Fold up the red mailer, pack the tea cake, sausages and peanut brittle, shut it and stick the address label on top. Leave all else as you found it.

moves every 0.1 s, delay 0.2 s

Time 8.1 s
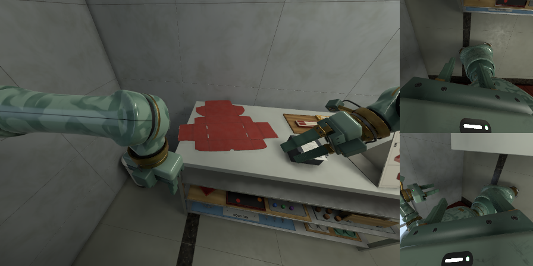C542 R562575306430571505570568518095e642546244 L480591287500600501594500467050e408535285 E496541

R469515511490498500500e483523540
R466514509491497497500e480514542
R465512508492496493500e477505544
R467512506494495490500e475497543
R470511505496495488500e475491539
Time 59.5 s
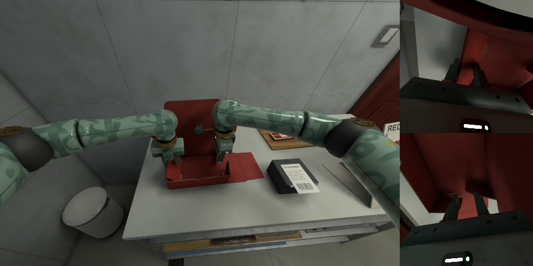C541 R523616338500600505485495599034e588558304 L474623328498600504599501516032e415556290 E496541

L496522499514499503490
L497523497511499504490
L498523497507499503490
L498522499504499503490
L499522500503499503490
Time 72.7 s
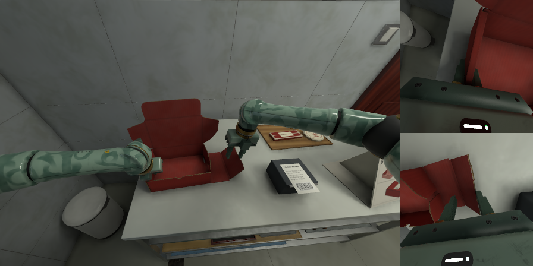C541 R537617339487599498598514515045e602552298 L454632325494593537598500517009e394562275 E496541

R495489501500500506507
R516494504500499505500
R530502505499499505506
R531516505499500505500
R522528504499500505500
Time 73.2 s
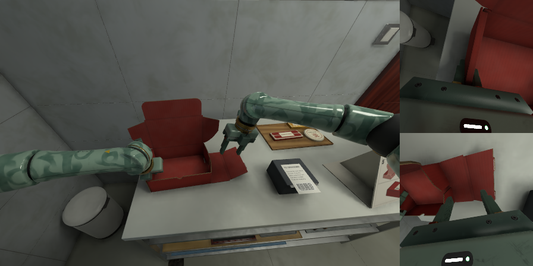C541 R535612338477597496596524516070e603551298 L454632324494593537598500517009e394562275 E496541

R508534502499500505500
R496531500499500505500
R487513499499501505500
R482495499499501505492
R480488499500500502500
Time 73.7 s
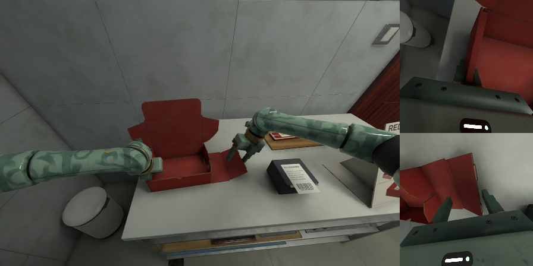C542 R541626339467594494593533515070e609560292 L454632324494593537598500517009e394562275 E496541

R477490498500499497490 L500513501
R478494498501500490500
R481498498502500484490e472483519
R495502500503500480500e473481517
R509504503503500480460
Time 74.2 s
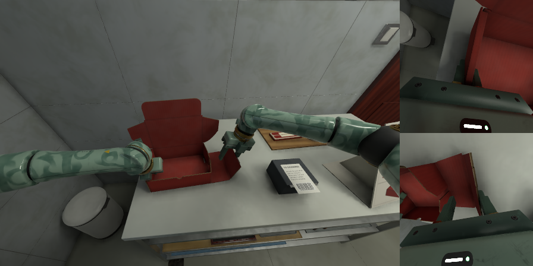C541 R530621337474596495595526515043e603558297 L454632324494593537598500517009e394562275 E496541

R509503503502500487460
R503502502501500495486
hold
R499500501500500500500
R497494501500500497500
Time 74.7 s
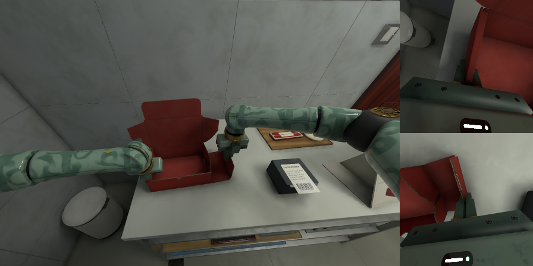C541 R532621338497600499599503516002e594551302 L454632324494593537598500517009e394562275 E496541

R495488501501501494500
R492482501501501494500
R490478501501501494500
R485475500501500494500
R480475500501500494500
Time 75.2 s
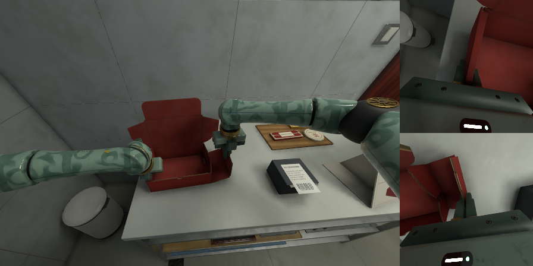C541 R530615337506600500598494516002e589546304 L454632324494593537598500517009e394562275 E496541

R476477499501501493500
R474481499501501493500
R474485499502500494500
R475490499502500495500
R479494500502501496500
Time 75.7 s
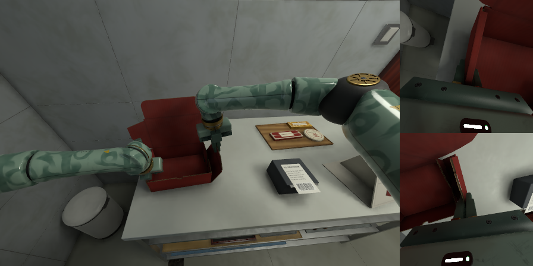C541 R518604335519598502597481516002e574536306 L454632324494593537598499517010e394562275 E496541

R484496501501501497500
R491498502 L500513501501501503500
R497500502501501500500
hold
hold
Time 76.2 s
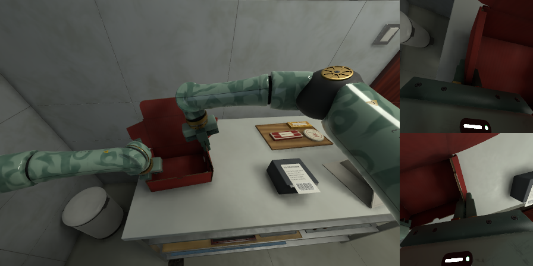C541 R510601334525597503595475516002e561533306 L454632324495593537599499517010e394562275 E496541

R500501501500500500500
hold
hold
hold
R499499501500501500512
hold
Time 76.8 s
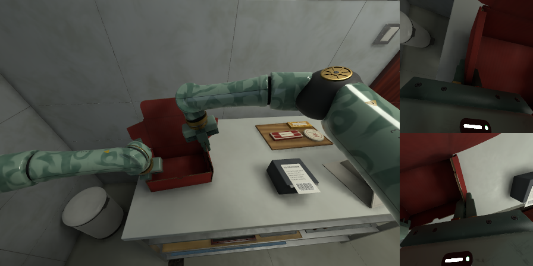C542 R510602334525597503595474517002e561533306 L454632324494593537599499517010e394562275 E496541

R500500502500500501505
R508498505500500504500
R518494508499500508505
R533491512498499513500
R546492514497498517497
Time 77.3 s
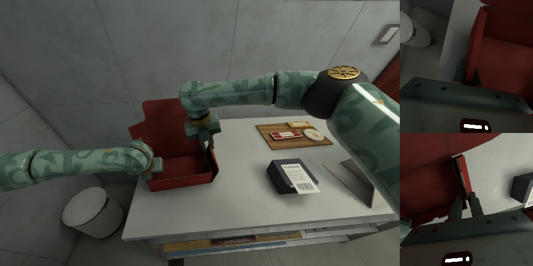C541 R512600335521598503596478516025e564533306 L454632324493593537598500517009e395562276 E496541

R554496513497499517500
R555502511497500514500
R548516510497500515500
R537529508497500517514
R512538503497501519500
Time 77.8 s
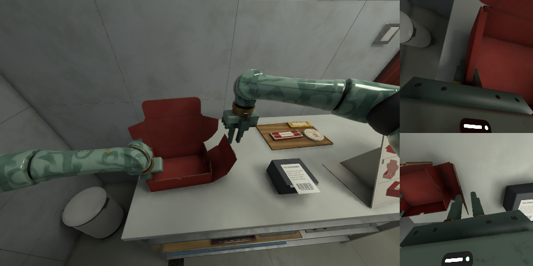C541 R538598342493600498598508518022e596539300 L454632324493593537598500517009e394562275 E496541

R486540498496501521518
R470531496496500521500
R465520495497500520500
R463508495498500516500
R463501495498500512500
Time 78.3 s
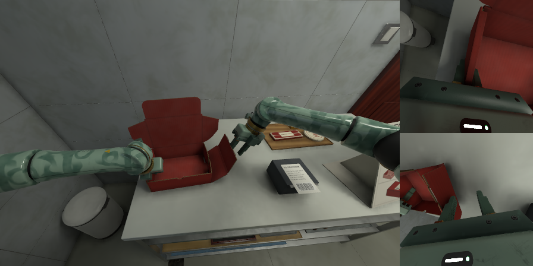C542 R537616341457590491588544516047e609557293 L454632324493593537598500517009e394562275 E496541

R465497495498500507500
R467497495499500502503
R467499495500500497500
R468500495501500494500
R471501495501500491500
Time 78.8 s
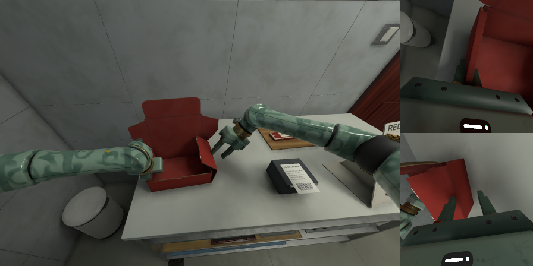C541 R519615338444582489580557515051e604563295 L454632324493593537598500517009e394562276 E496541

R470502495501499488500
R478505496502499481497
R491507499504499473495e458470518
R499509501505499469500
R500511502505500469491
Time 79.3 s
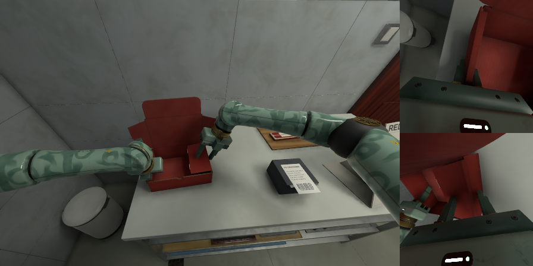C541 R506616335465593493592536517046e590557303 L454632324493593537598500517009e395562276 E496541

R502513502504500478500
R502517501502500491490
R505519502506500499488
R504520502511500502490
R505516502515500503490
